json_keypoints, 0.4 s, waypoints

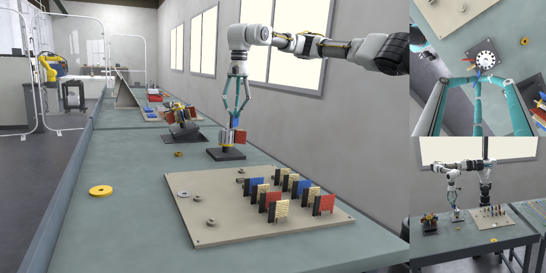R 476 -447 992, 0 1 -100, 58 -81 0, 0, tips 0 -6 198, 4 3 199, -4 4 198. Base. Camera 809 557 1179, -20 -95 -25, -98 20 4
{"arm": {"points": [475.6, -448.2, 1112.0, 469.9, -439.3, 992.1, 481.5, -455.6, 992.0], "thumb": [0.0, -6.3, 198.4], "index": [3.6, 3.3, 198.7], "middle": [-4.1, 3.8, 197.8]}, "base": [0.0, 0.0, 0.000]}

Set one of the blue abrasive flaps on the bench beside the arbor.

{"arm": {"points": [475.4, -448.0, 1108.6, 465.7, -433.4, 988.7, 485.4, -461.1, 988.5], "thumb": [0.0, 8.6, 193.1], "index": [-13.9, -8.8, 189.9], "middle": [12.9, -7.5, 189.0]}, "base": [0.0, -0.1, 0.000]}
